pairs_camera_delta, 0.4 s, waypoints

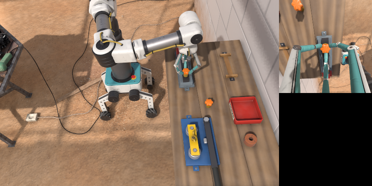R 233 -111 1204, 11 59 80, -83 -39 40, 28, tips 0 -20 197, 17 9 198, -18 13 197. Base. Camera 1865, -11 -59 -80

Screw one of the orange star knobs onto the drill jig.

position x=-1 y=-3 z=+4 rotation rx=+6.8 ry=+37.7 rz=+50.7 grip=-15 thumb thumb_x=-2 thumb_y=+29 thumb_z=-11 index index_x=-31 index_y=-15 index_z=-14 middle middle_x=+38 middle_y=-33 middle_z=-23 | base forward=+0 left=+0 turn_left=+0.0
